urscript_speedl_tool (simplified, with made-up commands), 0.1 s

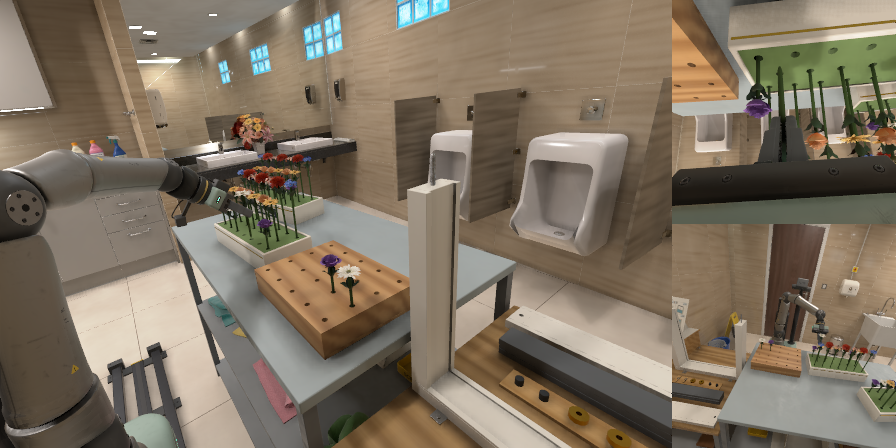R -272 259 837, 61 63 48, -62 0 78, 5. Base. Camera 566, -4 35 93, 99 10 0

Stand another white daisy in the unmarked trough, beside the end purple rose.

speedl(in_tool([0.012, 0.068, 0.110, -0.02, -0.06, 0.01]), a=5)
rq_move(255)
set_base([0.000, 0.000, 0.00])
